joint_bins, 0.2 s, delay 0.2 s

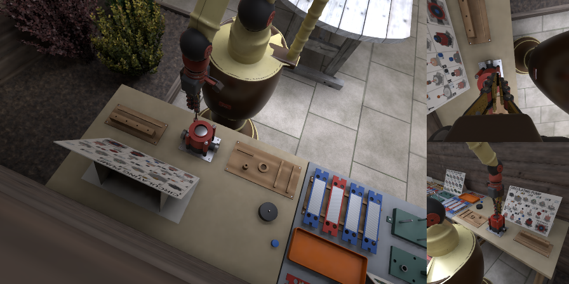R joints 12 -13 35 120 1 37 83, 386 -69 1019, 1 1 -100, -99 10 -1, 4. Torso joints 257. Base. Camera 827 124 1756, -41 -9 -91, -39 92 8

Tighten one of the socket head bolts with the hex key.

128 128 127 127 127 131 147 0 128 128 128 128
